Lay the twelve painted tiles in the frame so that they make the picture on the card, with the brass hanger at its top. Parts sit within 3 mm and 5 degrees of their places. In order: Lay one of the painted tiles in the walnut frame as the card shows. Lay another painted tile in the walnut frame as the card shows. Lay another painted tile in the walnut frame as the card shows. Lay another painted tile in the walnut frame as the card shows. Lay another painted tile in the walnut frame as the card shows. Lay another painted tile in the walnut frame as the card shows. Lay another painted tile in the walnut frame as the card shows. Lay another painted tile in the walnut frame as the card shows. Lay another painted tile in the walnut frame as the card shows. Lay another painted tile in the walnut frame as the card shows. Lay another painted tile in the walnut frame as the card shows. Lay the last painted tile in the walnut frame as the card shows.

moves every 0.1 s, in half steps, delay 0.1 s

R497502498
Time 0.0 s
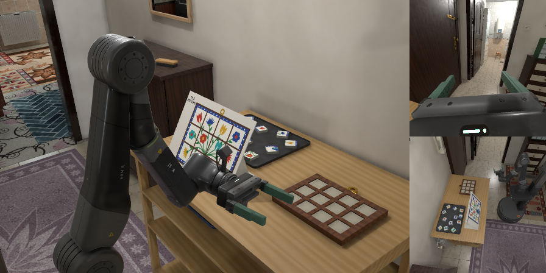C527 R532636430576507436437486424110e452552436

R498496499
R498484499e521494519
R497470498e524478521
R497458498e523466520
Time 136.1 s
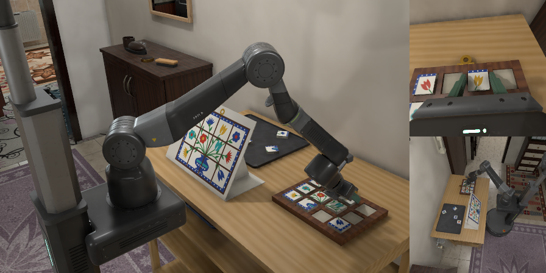C527 R609703532557572540558500418054e528577514

R493462517501498498500
R487462542500492500500
R482466574502488501506
R474476601501484502500
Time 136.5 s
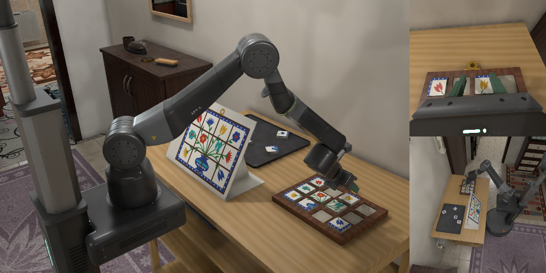C527 R608695541555571544562501421054e524570519

R468482618501480502500
R467486628501478502500
R466490632501478502500
R466494634499478504500
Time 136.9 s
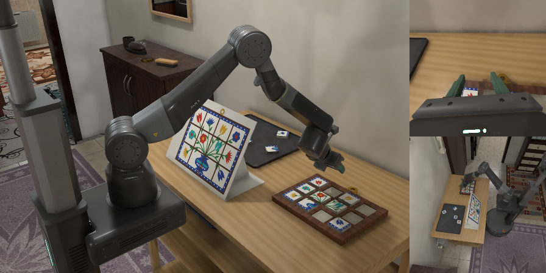C527 R602692563547572551572502430060e521569530

R464496631499480504500
R466496632499480502500
R467498630502480501500
R467500630502480501500
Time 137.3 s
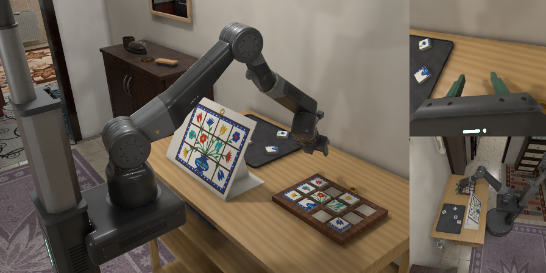C527 R594691595536573558583504444060e516571549

R467502630500480500500
R464506631501482498500
R467506630501482498500
R467508628501484498500
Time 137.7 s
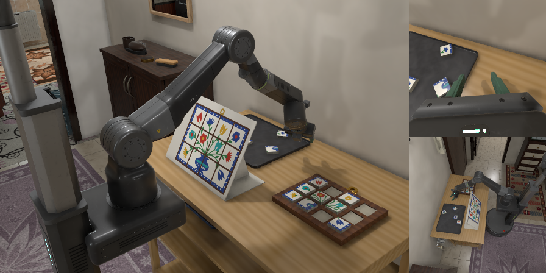C527 R586692623528573562590504456060e511577564

R467510628501484496500
R467516630502486494500
R469518622501488496500
R473522611503490497500
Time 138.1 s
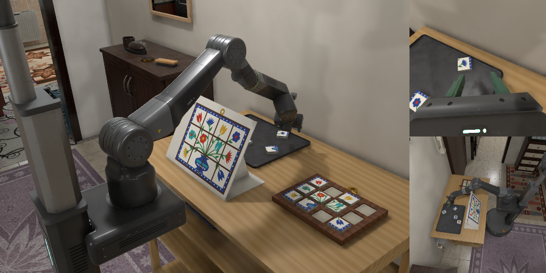C527 R579694650523572565594501466060e506588578

R480524588503492497500
R485528564503494497500
R490524541501496498500
R494520519
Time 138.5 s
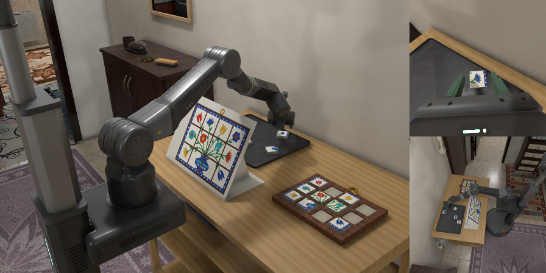C527 R576700665521571567596500471060e503598586

R496512507
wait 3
R499502502
hold
hold
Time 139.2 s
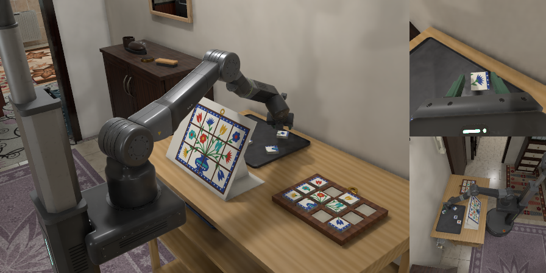C527 R576701665521571568596500471060e503600586

hold
R503518505
R506534508
R505534506
R503518503
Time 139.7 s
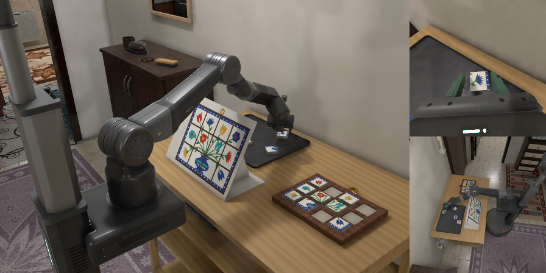C527 R577706666520571567596500471060e504605587

R499510502
R499508502
hold
hold
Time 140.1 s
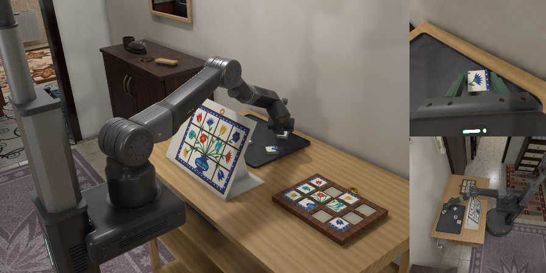C527 R577708666521571568596500471060e504606587

R498502501500500500460
R498502501500500500460
R498502501500500500460
hold
R500502500500500500460
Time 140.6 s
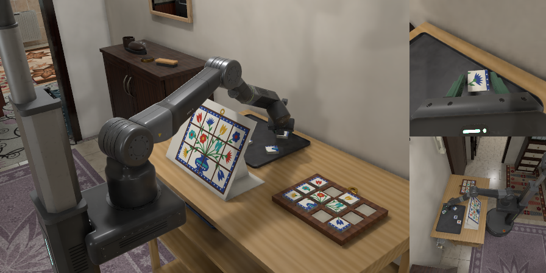C527 R577708666520571568596500471049e505606587

R500500500500500500490
R499502502498500499490
R499502502498500499490
R498502501
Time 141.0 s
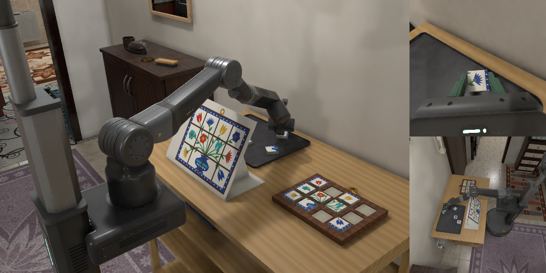C527 R577708666520571568596500471049e505606587

hold
hold
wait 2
R498494501
R498486501
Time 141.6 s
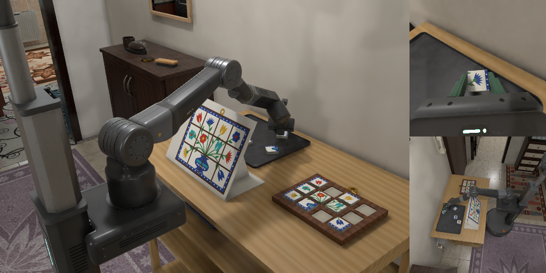C527 R577708666520571568596500471049e504606587

R499472502
R500464500
R501460482498496499500
R505460456494490500500
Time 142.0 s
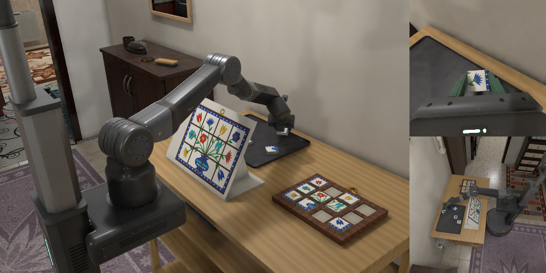C527 R577702666520571567596500471049e504600586

R511464428489484501500
R513474408485480502500
R516482394484476504500
R516486386486474504500
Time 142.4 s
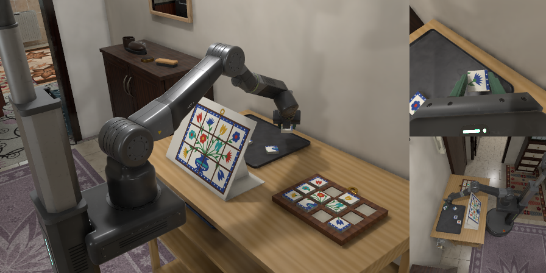C527 R580695649512576563599499483049e509589576

R517490382488474505500
R515494381490474505500
R515496381492472506500
R515496381496472507500
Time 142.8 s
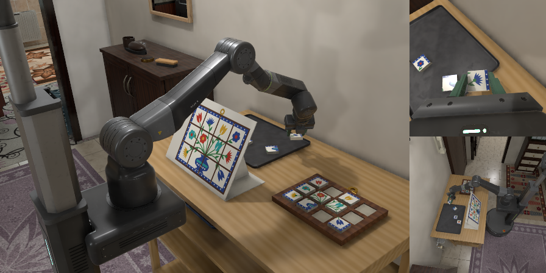C527 R584693627499581559600501500049e514586566

R515498381498474506500
R517500384501474504500
R517500384503474505500
R517502382503474505500
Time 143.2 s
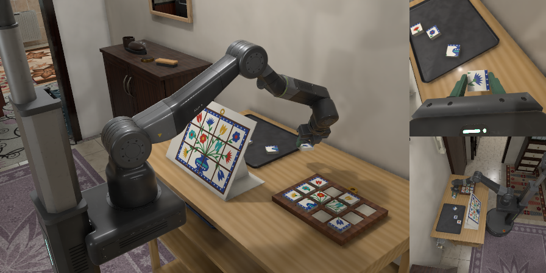C527 R588692599483581556597506522049e524586549

R515506383505474504500
R514508385510474503500
R516508386512474502500
R515510388513476500500
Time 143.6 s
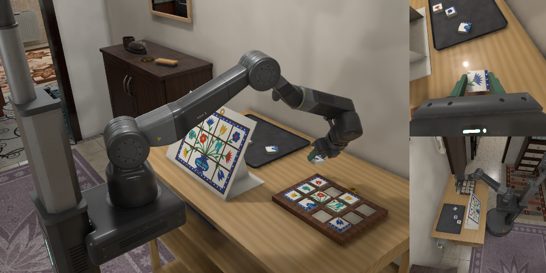C527 R592693576471578556592507538049e530591539

R512514397511478499500
R510518411511480499500
R506520433509486499500
R504522453507490498500
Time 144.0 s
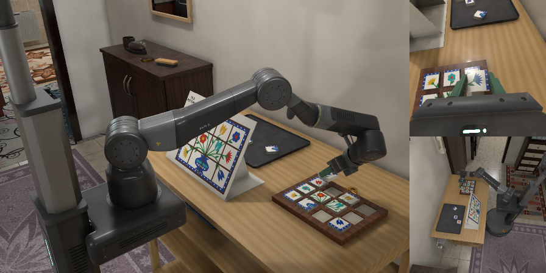C527 R596696552461572557583502555049e537602524

R499518475504494499500
R497514491
hold
hold
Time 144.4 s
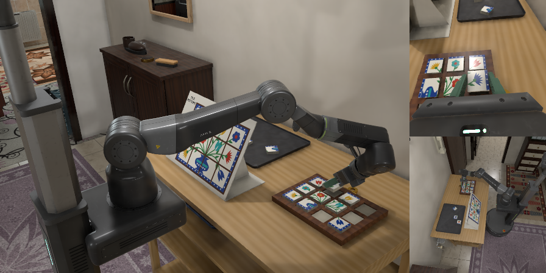C527 R597699547459571558581500558049e538607521

hold
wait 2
R499508498
R499516496
R497520495
